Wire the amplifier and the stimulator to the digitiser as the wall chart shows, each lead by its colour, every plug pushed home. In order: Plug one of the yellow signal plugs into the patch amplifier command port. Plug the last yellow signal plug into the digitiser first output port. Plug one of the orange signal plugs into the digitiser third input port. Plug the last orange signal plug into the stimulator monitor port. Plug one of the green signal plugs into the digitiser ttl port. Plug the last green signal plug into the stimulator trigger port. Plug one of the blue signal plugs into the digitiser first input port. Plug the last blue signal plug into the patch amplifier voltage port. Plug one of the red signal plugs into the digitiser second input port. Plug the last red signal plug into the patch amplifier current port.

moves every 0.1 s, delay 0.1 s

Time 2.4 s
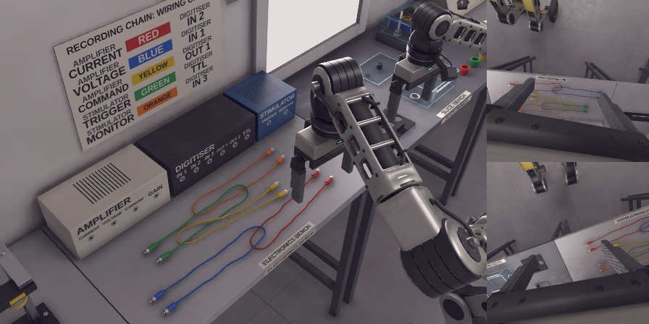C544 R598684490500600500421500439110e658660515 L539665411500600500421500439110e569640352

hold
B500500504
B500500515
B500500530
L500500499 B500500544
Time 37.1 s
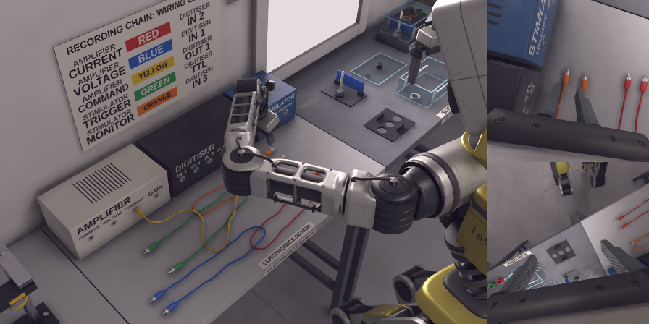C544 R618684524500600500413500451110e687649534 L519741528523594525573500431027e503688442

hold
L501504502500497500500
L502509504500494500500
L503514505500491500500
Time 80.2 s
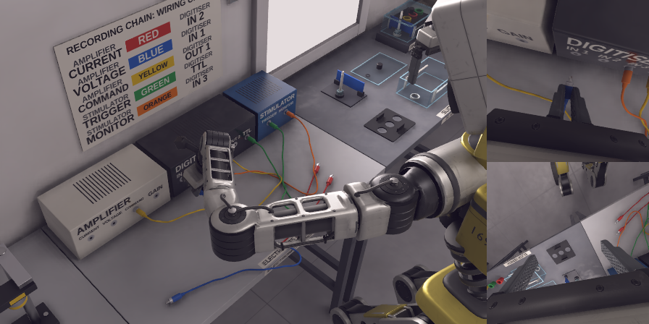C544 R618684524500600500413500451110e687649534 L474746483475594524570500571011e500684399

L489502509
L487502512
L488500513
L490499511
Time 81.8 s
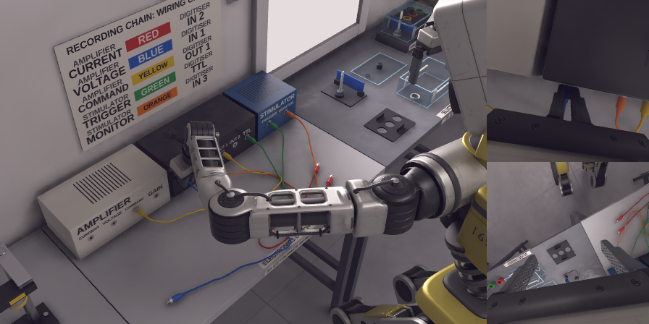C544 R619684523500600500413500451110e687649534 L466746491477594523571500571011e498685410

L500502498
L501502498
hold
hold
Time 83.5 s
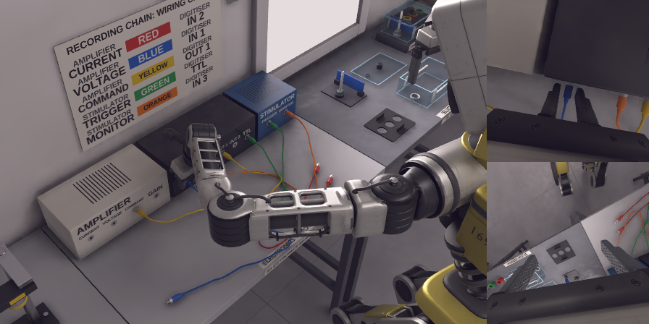C544 R618684524500600500413500451110e687649534 L466745490475594525571500571026e499685407

L509475474500491500500
L508477463500485500500
L505486456500480499500
L502494453499476500500
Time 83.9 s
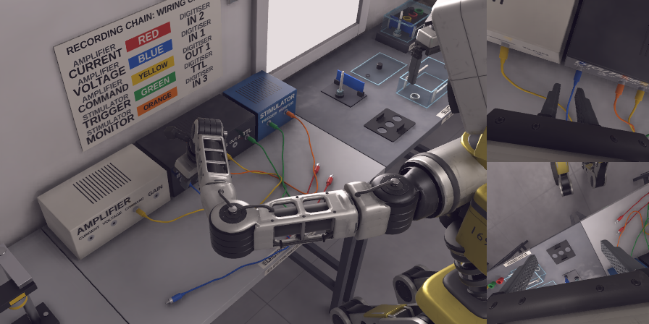C544 R618684524500600500413500451110e687649534 L470736478472594520559500581026e501683394

L501498451499474500500
L501499451499474500500
L501500450500474499500
L501501449500473499500
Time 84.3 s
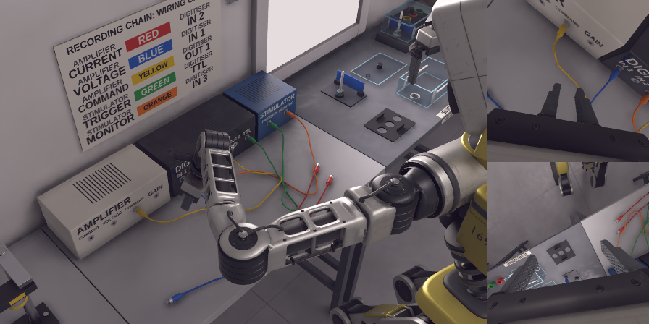C544 R618684524500600500413500451110e687649534 L470734457467594508524500597026e506682381

L500502447499473500500
L500503447499473500500
L501506448499472499500e518501474
L501509450499473499500e518503476
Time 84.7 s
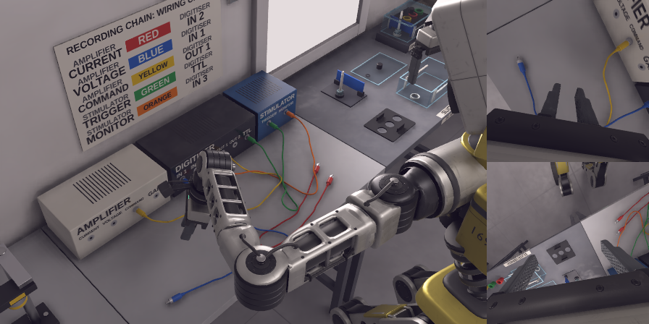C544 R618684524500600500413500451110e687649534 L470735434466594494484500599026e514681368

L501511454499476500500
L501511460500479500500
L501510470500484500500
L500507481500490500500
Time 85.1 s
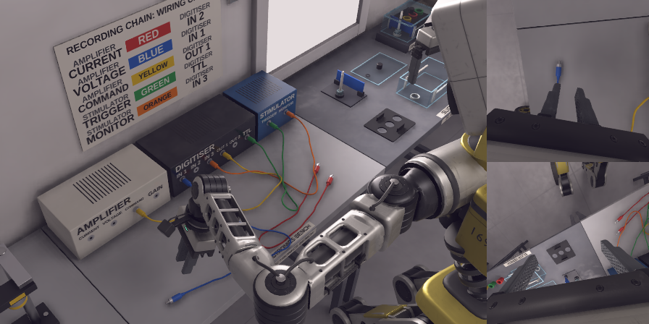C544 R618684524500600500413500451110e687650534 L471740416471594483451500587026e521681361

L500503491
L500501497499499500500
hold
hold
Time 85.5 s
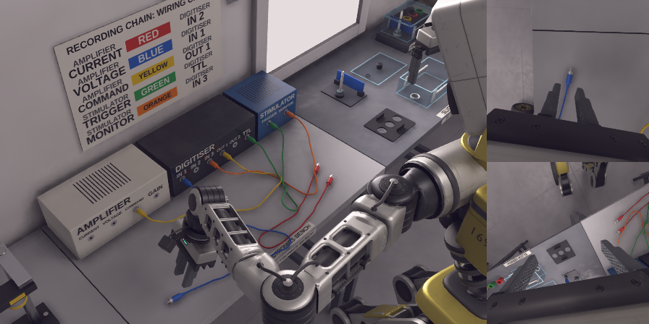C544 R618684524500600500413500451110e687650534 L471741412472594481446501584026e522681360

hold
L497508498
L493517496501500500500
L490526496
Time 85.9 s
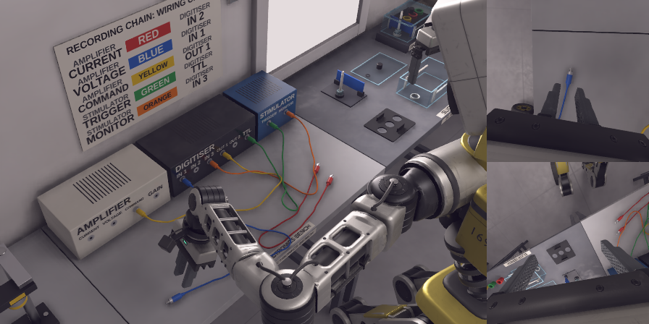C544 R618684524500600500413500451110e687650534 L470744412472594481446501584026e521681361

L490530496
L493528496e495503504
L496521498
L498511499
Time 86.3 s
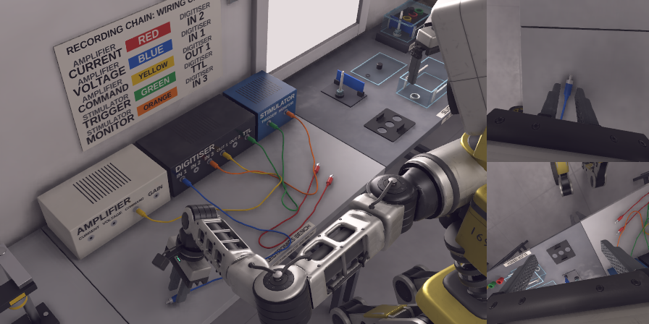C544 R618684524500600500413500451110e687650534 L466755410472594481446500584026e519681363

hold
L500500500
L500500500500500500473
hold
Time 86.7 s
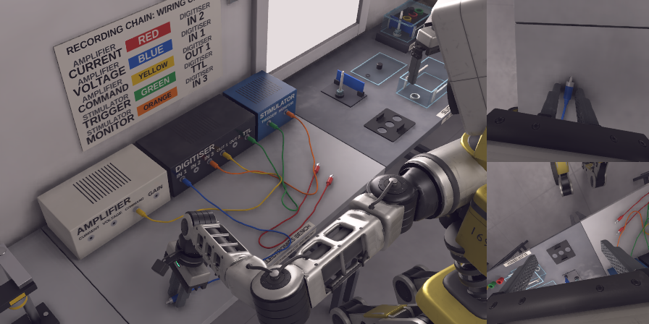C544 R618684524500600500413500451110e687650534 L466757410472594482446500584018e519681363

hold
hold
hold
hold
L498490502500502500500
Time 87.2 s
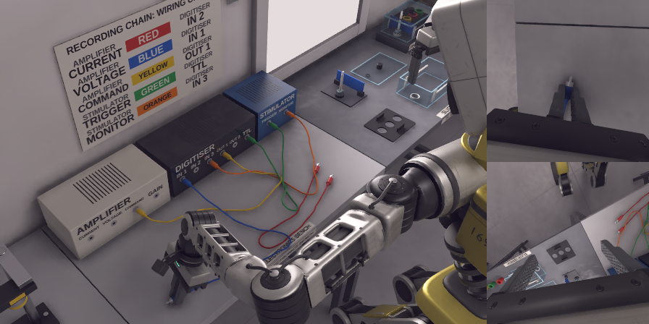C544 R618684524500600500413500451110e687650534 L466757410472594482446500584011e519681363

L496479505500506501500
L493469508500511501500
L490464511500516500500
L487466516500521500500
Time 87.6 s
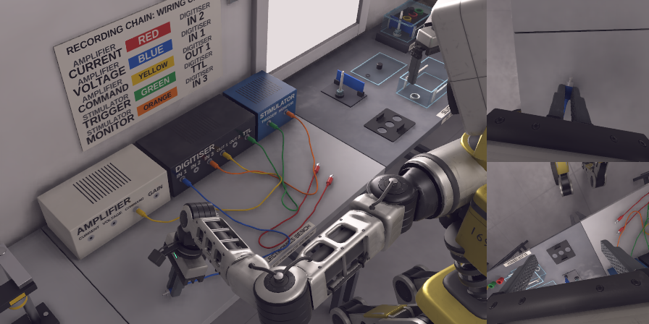C544 R618684524500600500413500451110e687650534 L464747412469594485456500590011e520681362

L484473518500524500500
L483482520500525500500e493504506
L483489520500526500500
L482494520500526501500
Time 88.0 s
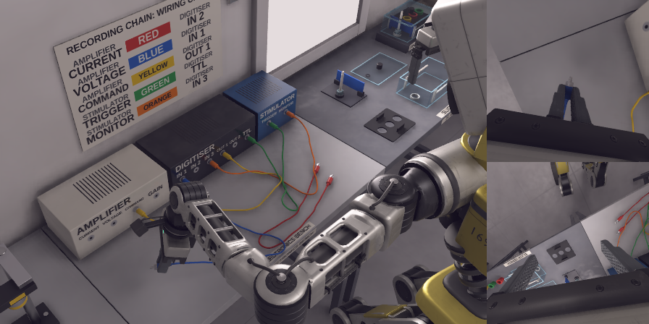C544 R618684524500600500413500451110e687649534 L457737420466594497490500600011e518682364

L482497520500526501500
L482499521500526500500
L481502521500526500500
L480507522500526500500
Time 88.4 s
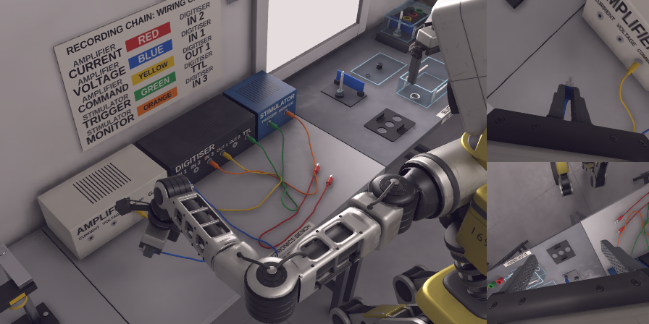C544 R618684524500600500413500451110e687649534 L449736429468594510529500596011e513682370

L479511524500525501500
L478516525500523501500
L479518523500520501500
L483517518500515500500
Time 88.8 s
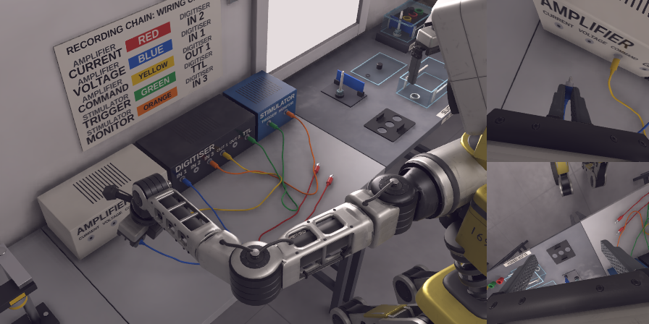C544 R618684524500600500413500451110e687649534 L440741439473594521561500580011e507683380

L488514513500510500500
L494508507500505501500
hold
hold
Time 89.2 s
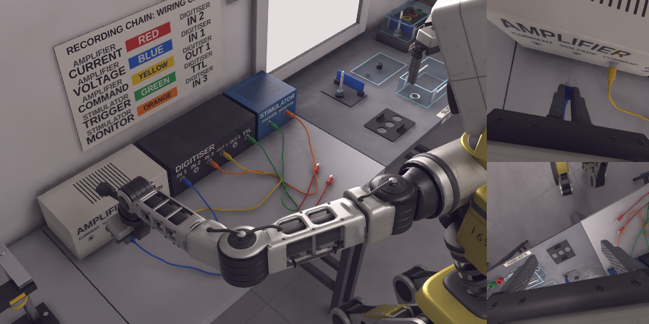C544 R618684524500600500413500451110e687649534 L436746444475594524570501571011e504684385

hold
L495501505500500499500
L490501510
L487501513500501499500
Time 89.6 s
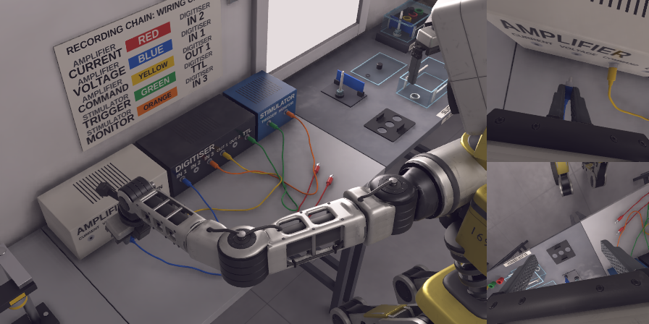C544 R618684524500600500413500451110e687649534 L434746445476594524570500571011e503684388

L487500513e493500520
L489500511e495498517
L492500508
L493500506
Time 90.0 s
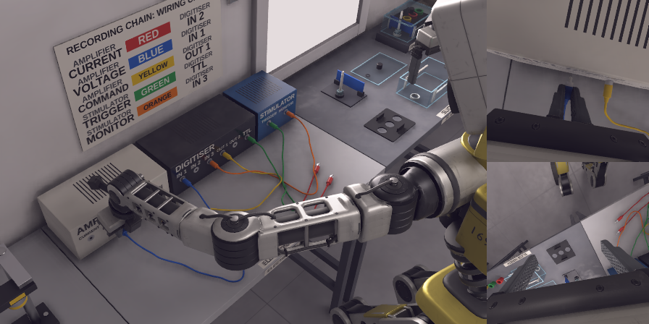C544 R618684524500600500413500451110e687649534 L430746450477594524571499571011e501684395

L494500506
L493501507
L492501508
hold
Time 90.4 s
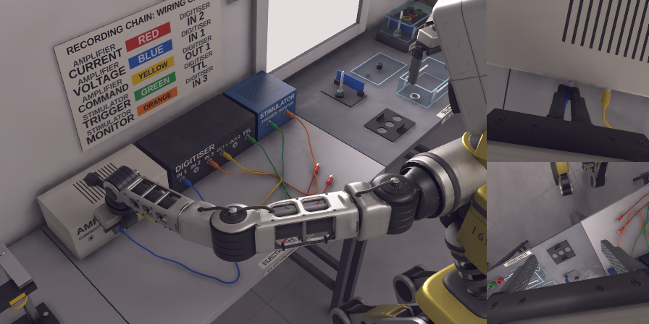C544 R619684523500600500413500451110e687649534 L428746452477594524571499571011e500685401

L495501504
hold
hold
L498501501
L501501499
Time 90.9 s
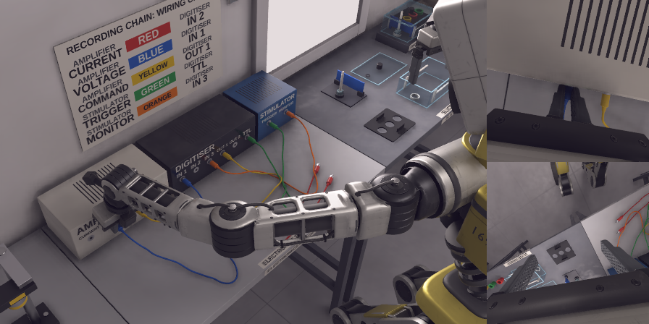C544 R619684523500600500413500451110e687649534 L427746452477595524571499571011e500685400

L501501499
L501501499
hold
hold
L501501499500500500515
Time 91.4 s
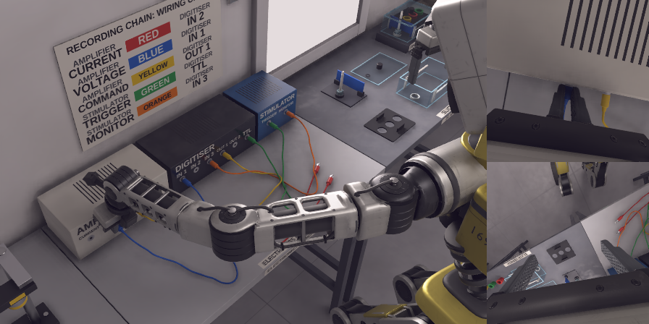C544 R618684524500600500413500451110e687649534 L427746452476594525571500571011e500684399

hold
hold
hold
L502495498
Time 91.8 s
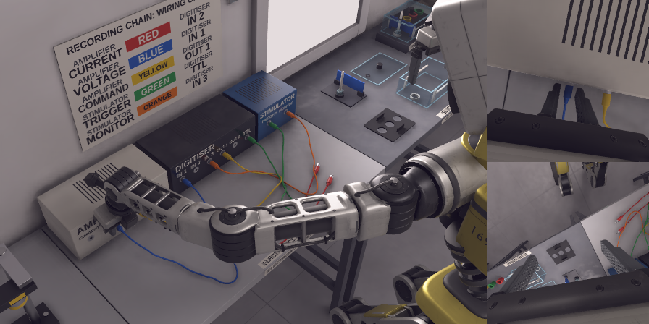C544 R618684524500600500413500451110e687649534 L428747452476594525571500571026e500684398

L505485495
L513477495500502500500
L526474499500505500500
L538479505500508500500
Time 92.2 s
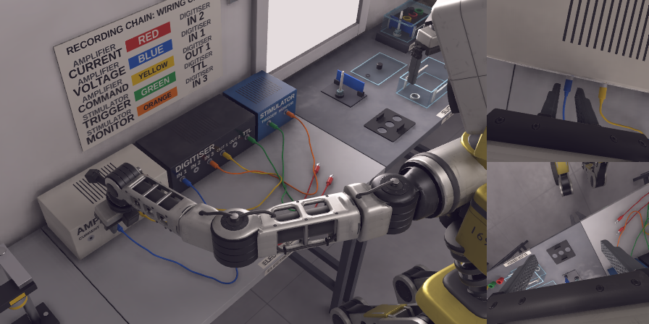C544 R618684524500600500413500451110e687649534 L432740450476594525572500569026e502683391

L546488512500511500500
L550495518500514499500
L553499520500515499500
L554500521500515499500
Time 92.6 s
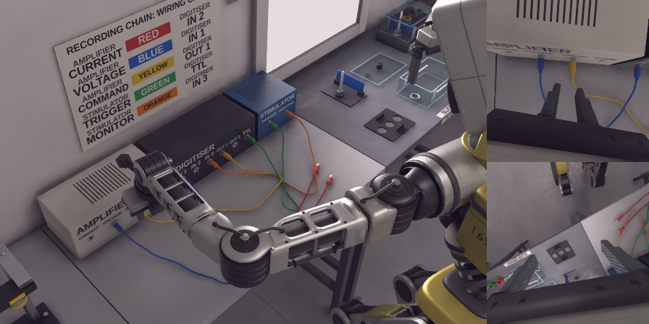C544 R618684524500600500413500451110e687649534 L452735456481594529583500556026e506682382

L554500522500515499500
L554500522500516499500
L555501522500516499500
L556501522500516500500
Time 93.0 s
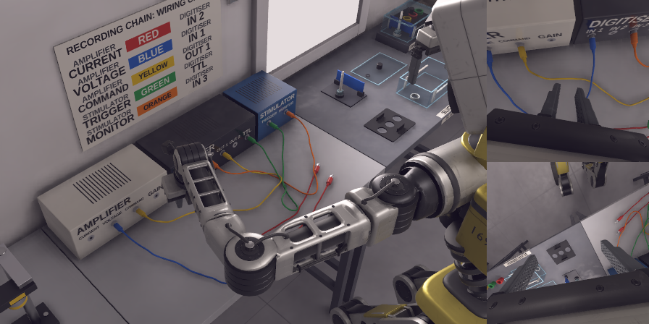C544 R618684524500600500413500451110e687649534 L475734465488594532593500536026e507682380

L557500523500516500500
L557500523500516499500
L558500523500516499500
L558500522500516499500
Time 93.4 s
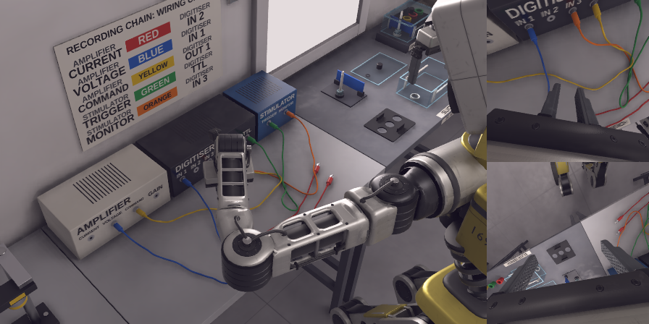C544 R618684524500600500413500451110e687649534 L499735475495594534599500513026e504682385

Re499500500 L559500522500517499500e489498528
L559500523500517500500e489496535
L559499524500517500500e489496541
L560503523500517499500e491498547
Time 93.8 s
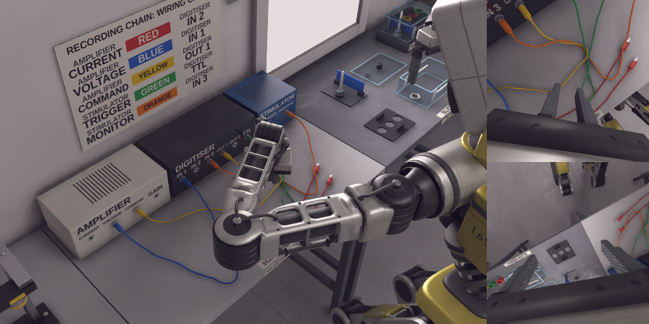C544 R618684524500600500413500451110e687649534 L524734484504594534599500488026e500681400

L559506523500517499500
L556510522500515500500
L550512519500514500500
L540512515501511499500
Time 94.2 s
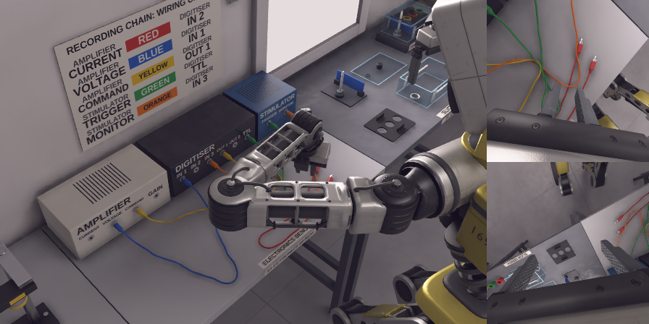C544 R618684524500600500413500451110e687649534 L549738494511594532594500465026e498682422

L529510511501508499500
L517506507500505500500
L507502503
hold
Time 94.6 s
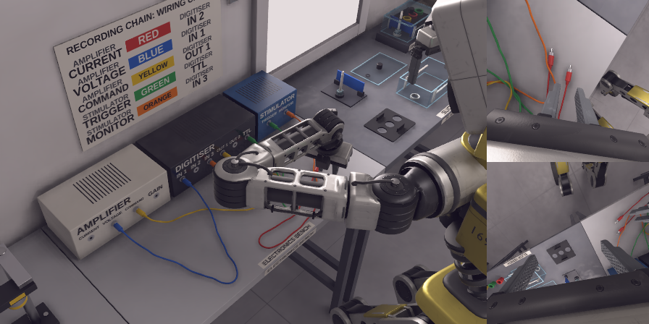C544 R618684524500600500413500451110e687649534 L560741498515594530590500456026e500684431

hold
L500500500
L500502501
L502508504e501502505
